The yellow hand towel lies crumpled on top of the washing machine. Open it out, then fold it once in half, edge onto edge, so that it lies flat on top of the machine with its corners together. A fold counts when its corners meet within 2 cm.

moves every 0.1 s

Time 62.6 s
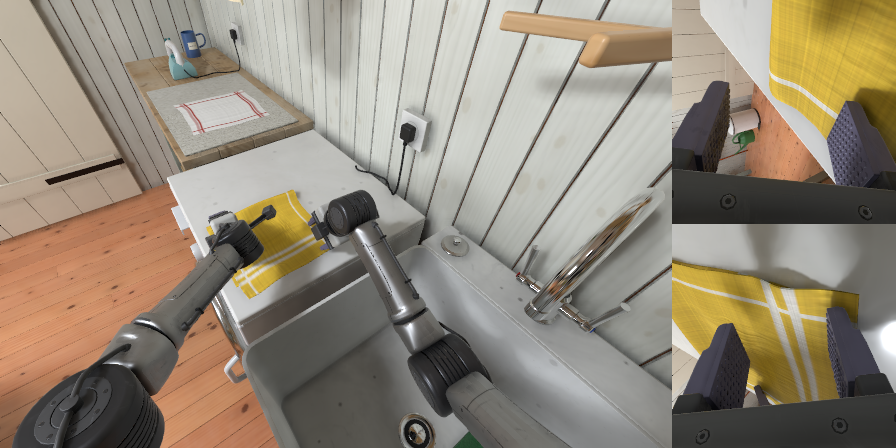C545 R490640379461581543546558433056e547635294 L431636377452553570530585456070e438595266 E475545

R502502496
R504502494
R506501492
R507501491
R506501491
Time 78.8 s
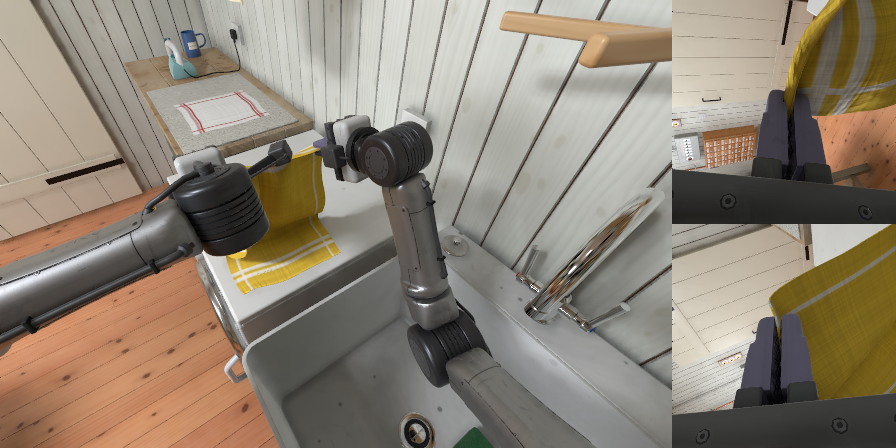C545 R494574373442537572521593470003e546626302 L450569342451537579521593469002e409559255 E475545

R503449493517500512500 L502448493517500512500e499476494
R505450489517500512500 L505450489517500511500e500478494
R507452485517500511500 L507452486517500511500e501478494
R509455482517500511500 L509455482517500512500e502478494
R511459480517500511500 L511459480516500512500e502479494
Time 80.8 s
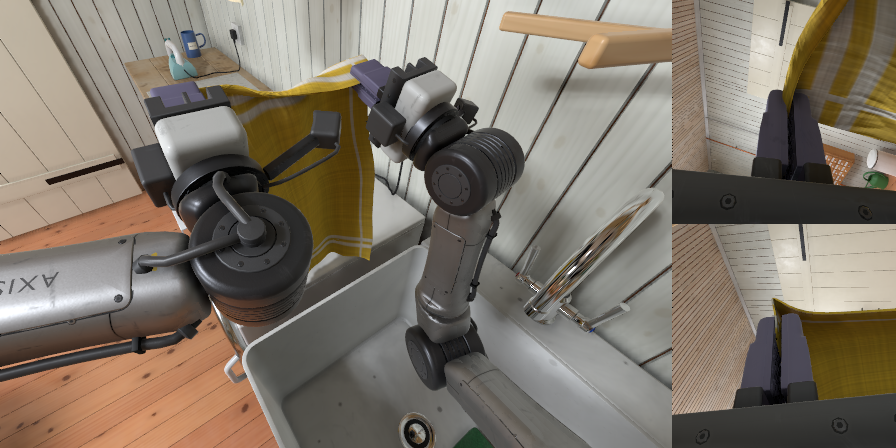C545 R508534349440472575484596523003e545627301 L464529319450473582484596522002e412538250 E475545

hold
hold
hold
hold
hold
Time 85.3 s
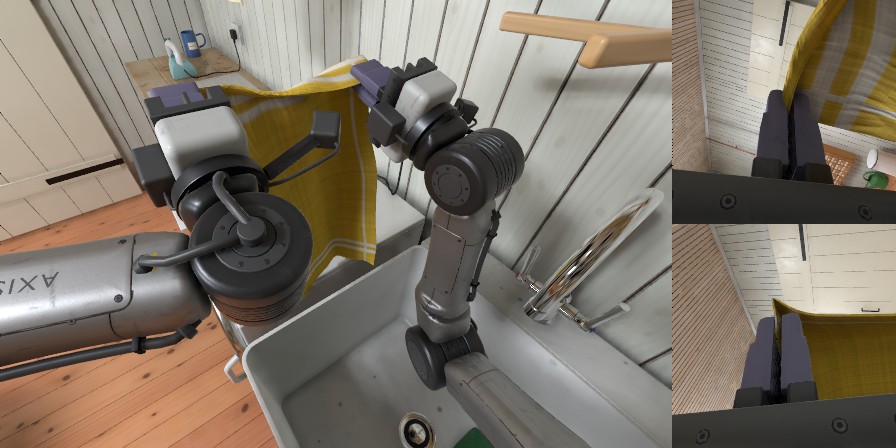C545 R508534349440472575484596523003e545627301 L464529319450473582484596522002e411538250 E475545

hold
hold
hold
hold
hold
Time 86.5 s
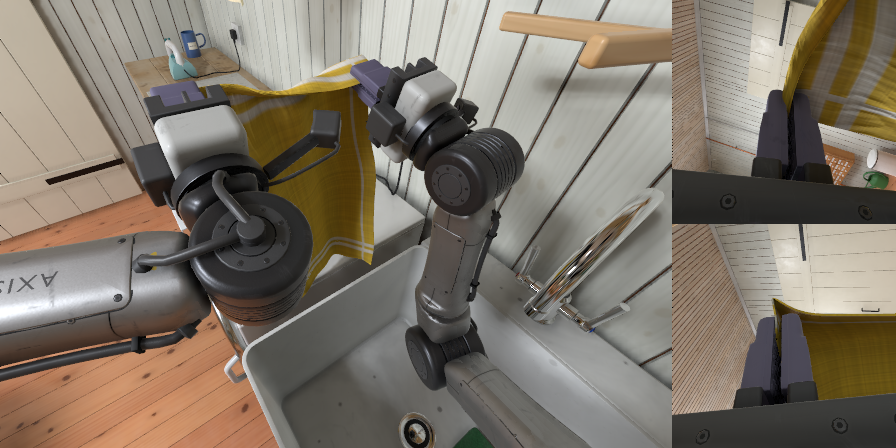C545 R508534349440472575484596523003e545627301 L464529319450473582484596522002e412538249 E475545

R501502499 L501494500
R501502499 L501494499
R501501498 L500495499
R502501498 L500495500
L500494500
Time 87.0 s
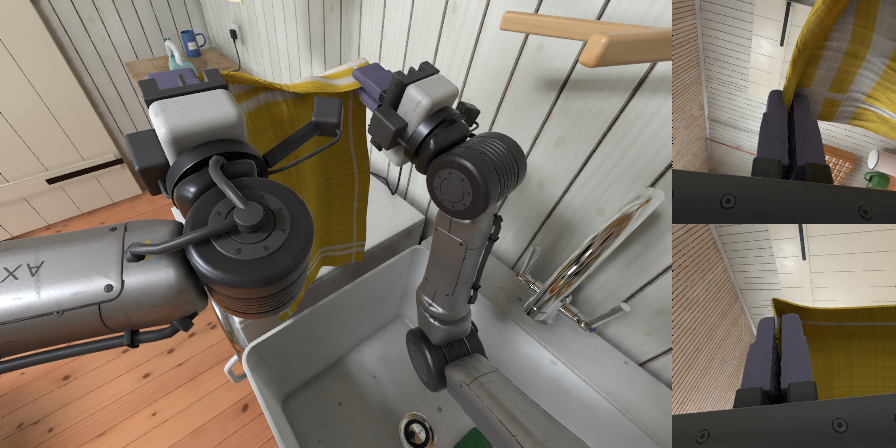C545 R508535348440472575484596523003e545628300 L464526319450473582484596522002e412535249 E475545

R502501499 L501494499
R501501499 L501494499
R502502498 L500494499
L500494499
R502502499 L500495499
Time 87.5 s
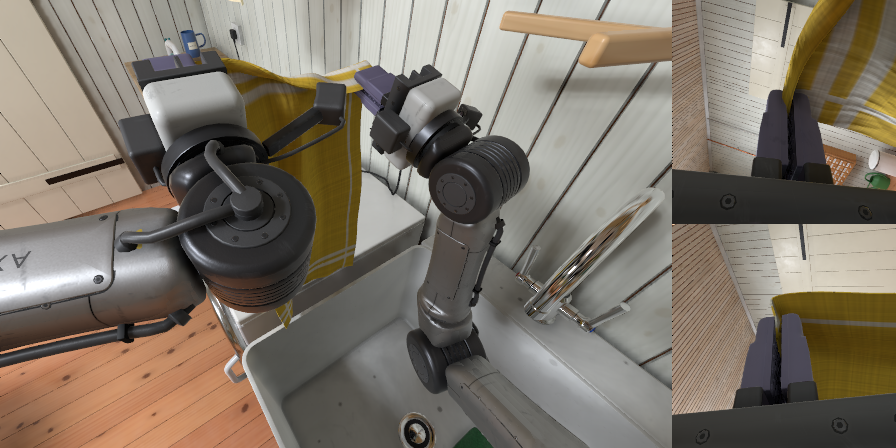C545 R509535347440472575484596523003e546628300 L465523318450473582484596522002e413534248 E475545

L500497500
hold
hold
hold
hold
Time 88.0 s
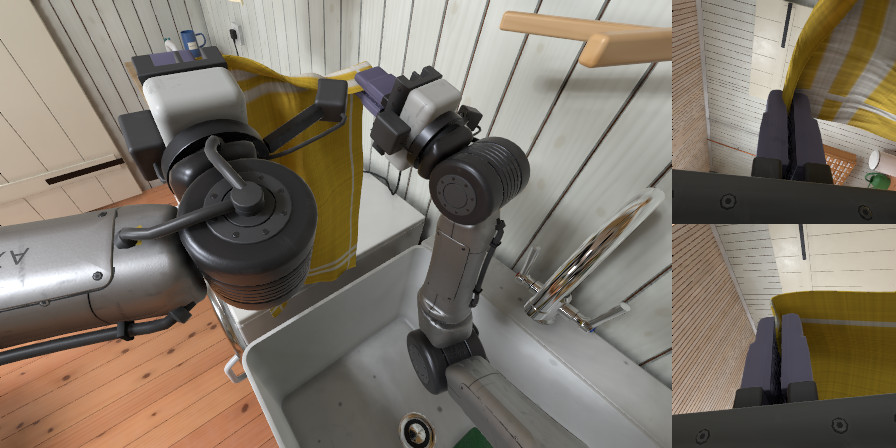C545 R509535347440472575484596523003e546628300 L465522319450473582484596522002e413534248 E475545

hold
hold
hold
hold
hold
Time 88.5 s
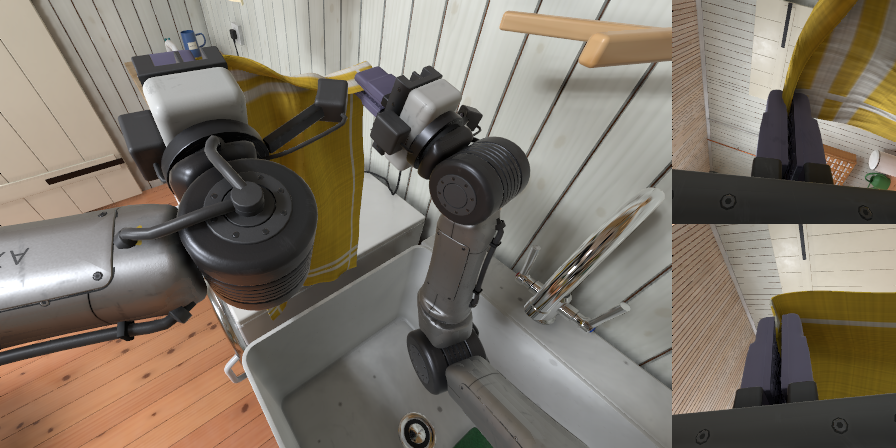C545 R509535347440472575484596523003e546628300 L465522319450473582484596522002e413534248 E475545

hold
hold
hold
hold
hold
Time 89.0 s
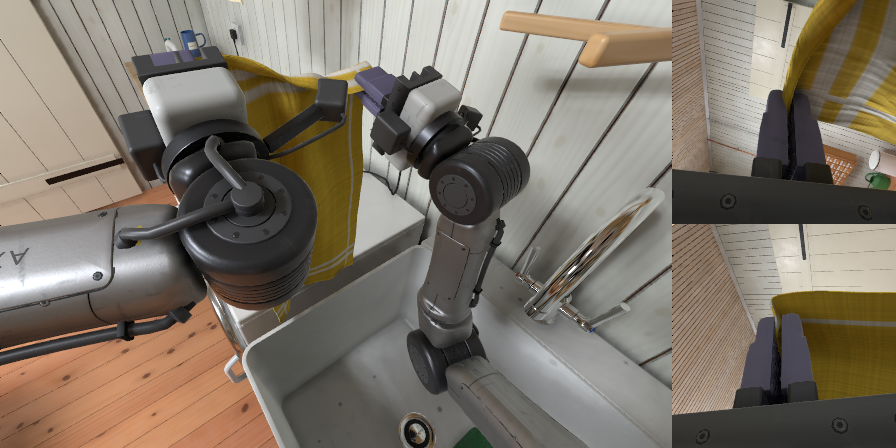C545 R509535347440472575484596523003e546628300 L465522319450473582484596522002e413534248 E475545

hold
hold
hold
hold
hold
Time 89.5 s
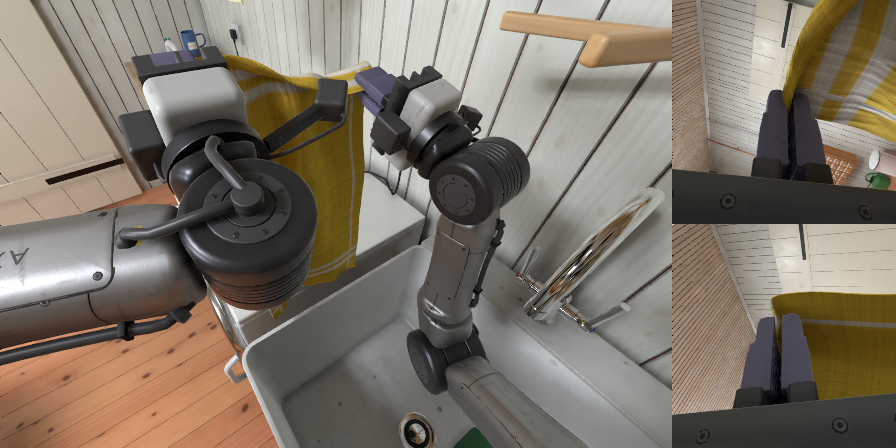C545 R509535347440472575484596523003e546628300 L465522319450473582484596522002e413534248 E475545

hold
hold
hold
hold
hold
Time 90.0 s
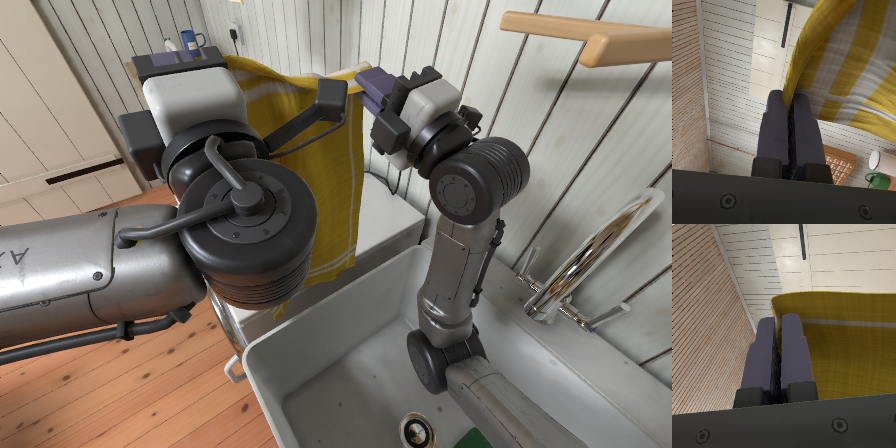C545 R509535347440472575484596523003e546628300 L465522319450473582484596522002e413534248 E475545

hold
hold
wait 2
R500501502 L498500501
R499502502 L497501502
R499503502 L497502503
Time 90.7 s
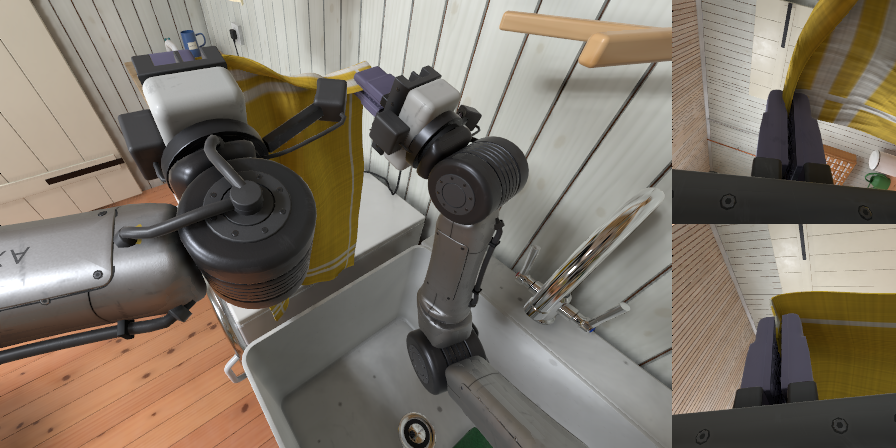C545 R509535347440472575484596523003e545629300 L465523319450473582484596522002e413534248 E475545

R499503503 L497503503
R499503503 L497503503
R499503502 L497503504
R499503502 L498503503
R499504502 L498504502
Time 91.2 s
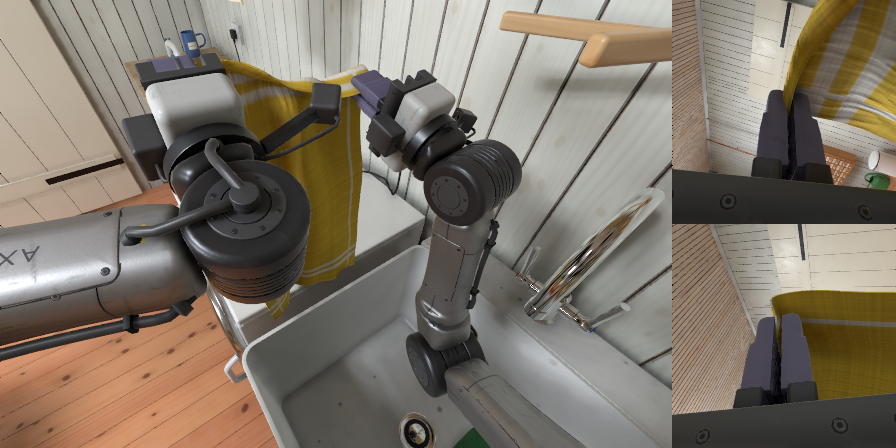C545 R508537348440472575484596523003e545629299 L464524321450473582484596522002e412535249 E475545

R500507501 L499506501
R500510501 L499509501
R500512500 L499512500
R500513500 L499513500
R501511499 L500511499
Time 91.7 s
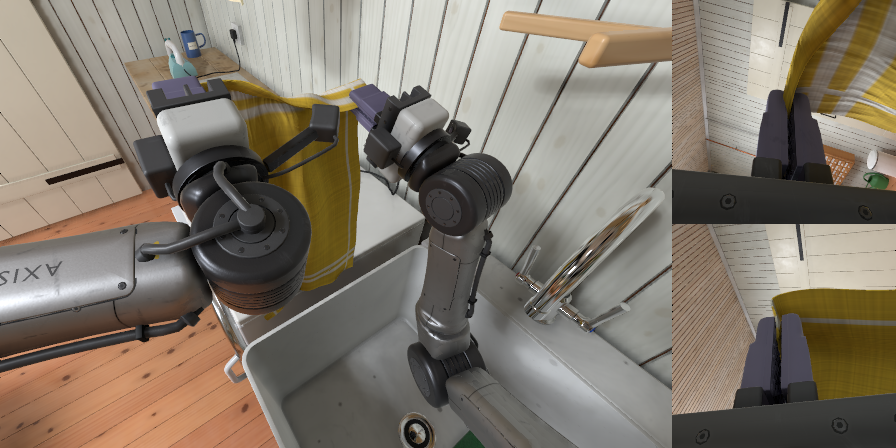C545 R508542349440472575484596523003e546634296 L463529321450473582484596522002e412538250 E475545

R503509498 L502508497
R504506495 L503506495
R505505494 L504505494
R505505493 L504504493e503498501
R505506494 L504505493e503498501
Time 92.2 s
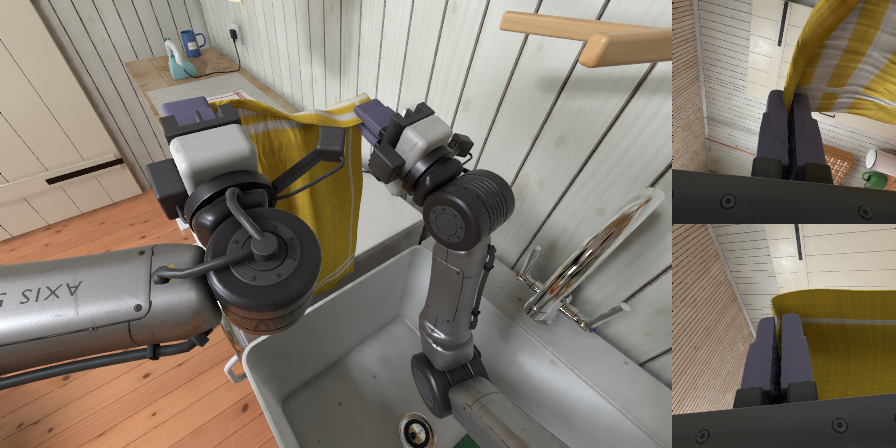C545 R509545346440472575484596523003e548637293 L465533319450473582484596522002e412539251 E475545

R504509496 L503508495e502501502
R502513498 L501513498e501506503
R501517499 L500517500e500509504
R500520500 L499520500e500510504
R499519501 L499519500
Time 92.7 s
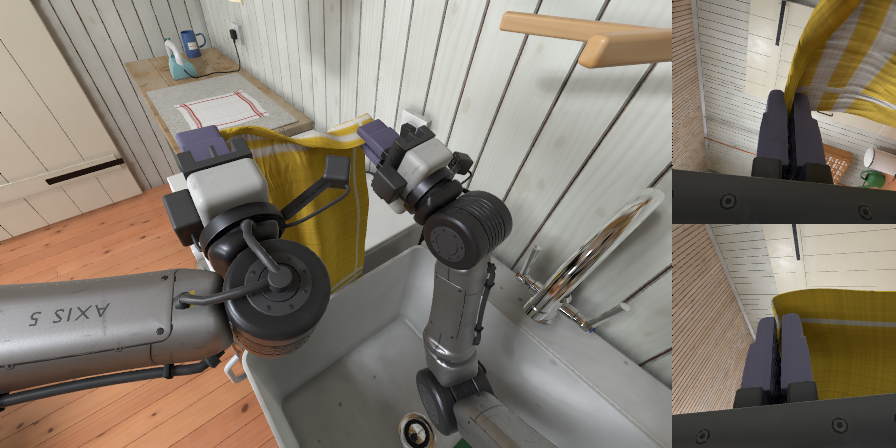C545 R510551345440472575484596523003e551643288 L466539317450473582484596522002e413542252 E475545

R499517501 L498516501
R500510501 L499509501
hold
hold
hold
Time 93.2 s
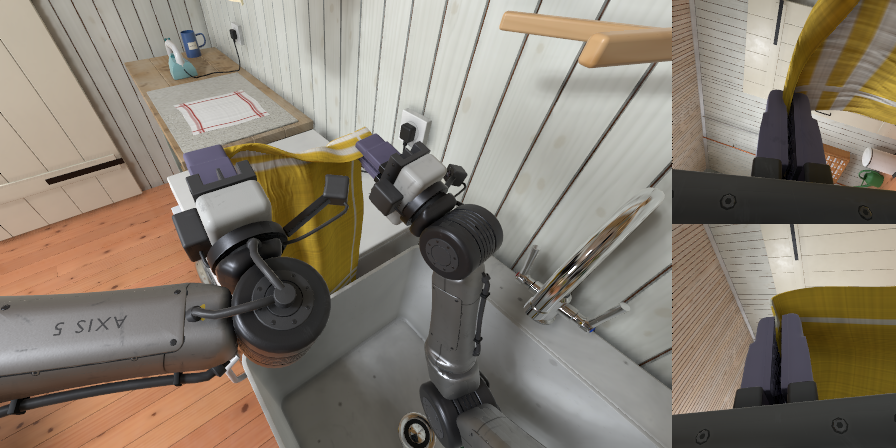C545 R510557345440472575484596523003e552646285 L466544318450473582484596522002e413544253 E475545

L499500500
R500500500
hold
hold
hold
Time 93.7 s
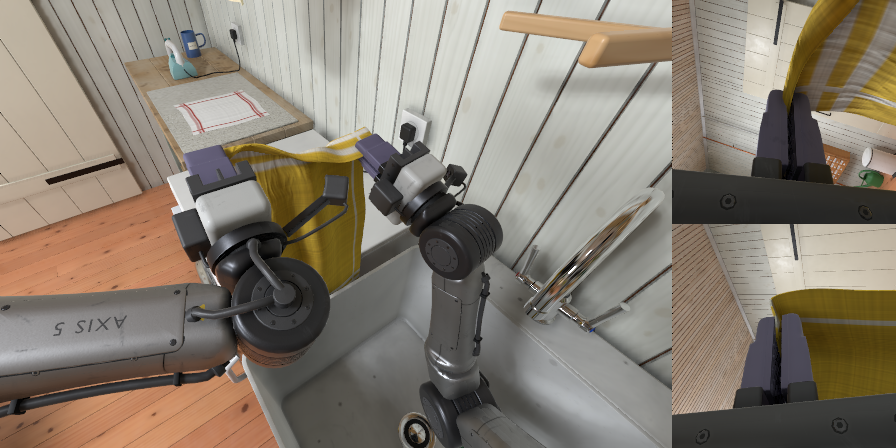C545 R510557345440472575484596523003e552646285 L466544318450473582484596522002e413544253 E475545

hold
hold
hold
hold
hold
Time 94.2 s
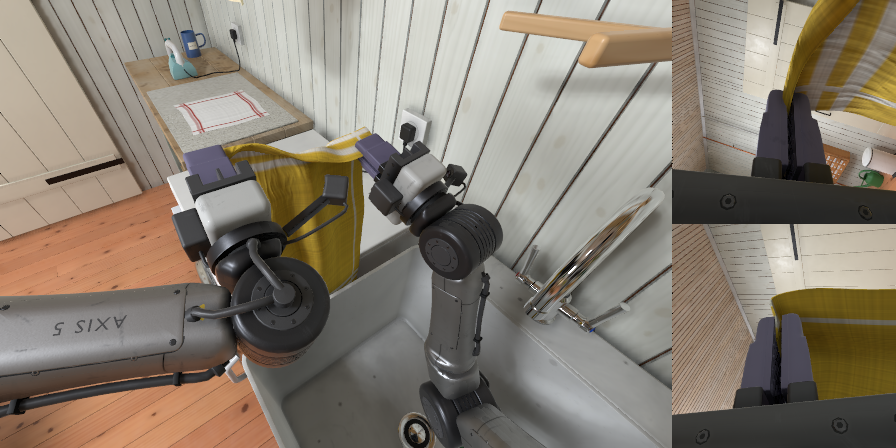C545 R510557345440472575484596523003e552646285 L466544318450473582484596522002e413544253 E475545

hold
hold
hold
R496505506 L495504506
R492511513499500500500 L490508514500500499500
R486514521498500499500 L483512523499500498500
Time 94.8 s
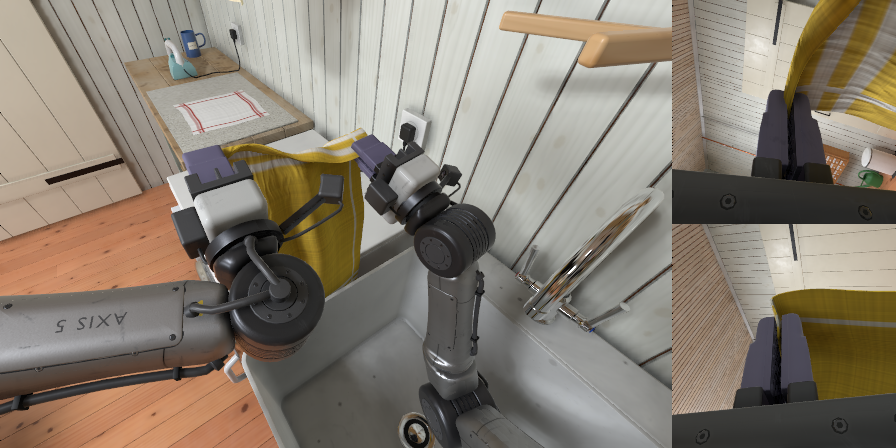C545 R509558347440472575484596523003e551646284 L465545319450473582484596522002e412546253 E475545

R482513528497500498500 L479512530498500498500e493510499
R477511535496500497500 L473510539496500497500e492509498
R473509540494500496500 L468508545494500496500e494509499
R471509543492500494500 L465510548492500494500e495511500
R472512543490500492500 L465514548490500493500e498511502
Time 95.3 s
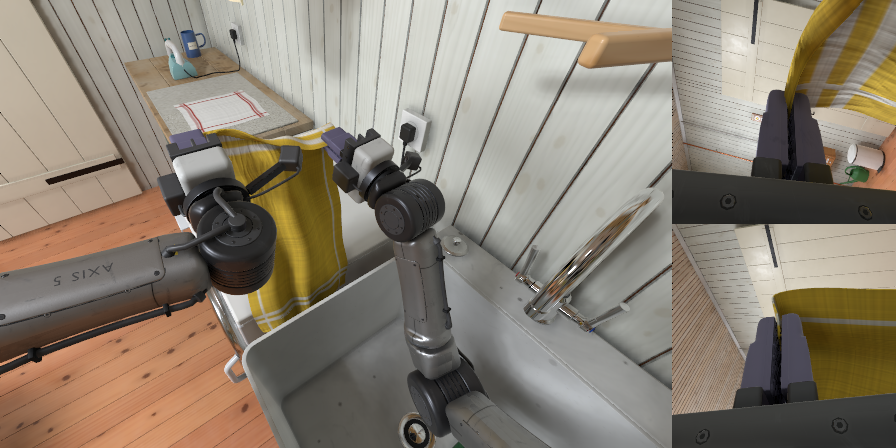C545 R496564365438483577490599514003e546640289 L450551340449483584490599514002e409551253 E475545

R473517541488500491500 L467520547488500491500e502513505
R474522540487500491500 L468526545487500491500e505514507
R474527539486500491500 L470532542486500491500
R475532538487500491500 L471536539487500491500
R475536538488500492500 L473539537489500491500
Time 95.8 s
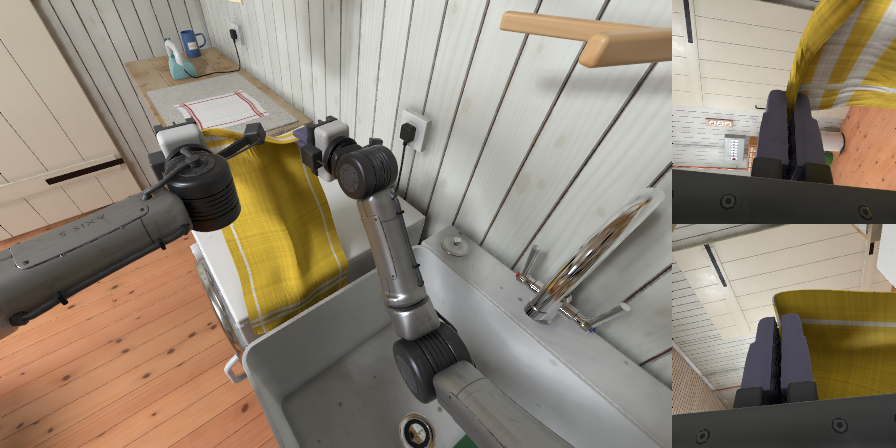C545 R483574384437507578504600494003e539628298 L436563361448507585504600493002e412559257 E475545

R476539536490500492500 L476542534490500493500
R483543527489501492500e495485508 L483546523489500493500
R491546517487501491500 L491550510487500491500
R500547505485500490500 L503552494485500489500e500515501
R506546496484500489500e502501501 L512550481484500489500e494512498
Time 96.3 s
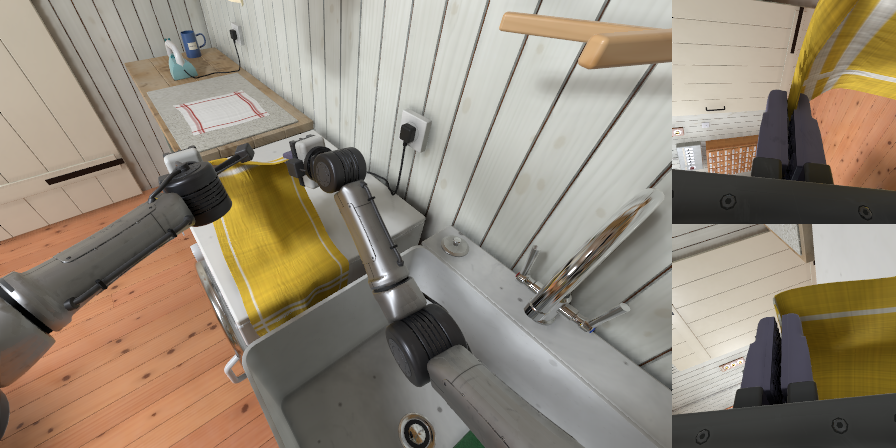C545 R474598397441535573520594471003e536622301 L428589371452535580520594471002e416569260 E475545

R513543487485500489500e508510497 L518547471485500490500e489512495
R516539481486500490500 L521546466486499490500
R520535475487500491500 L524543463487499491500
R522532472488500492500 L525540463488500492500
R521528473490500493500 L524535466489500493500
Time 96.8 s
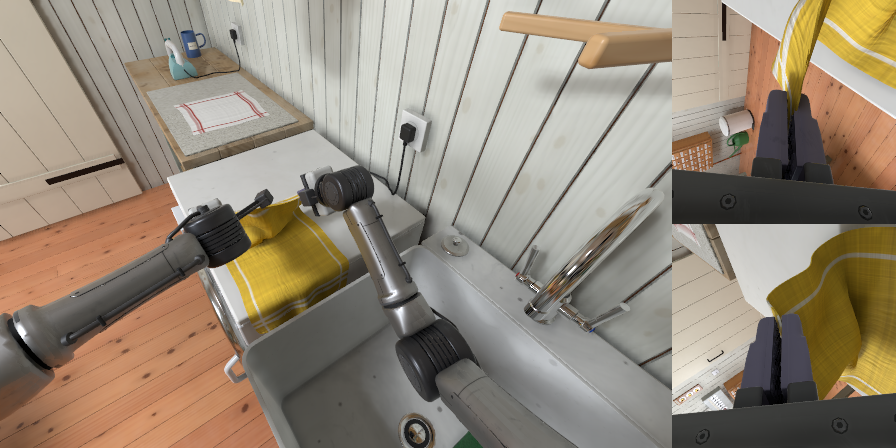C545 R483618387449561561535579450003e542630297 L439611355459560569534580450002e410577257 E475545

R519524476491500493500 L521531469490500494500
R517521479492500494500 L519527472491500494500e496508497
R516519480493500495500 L518527473492500495500
R513516483494500496500 L515521478494500496500
R510511487495501496500 L511516483495500497500
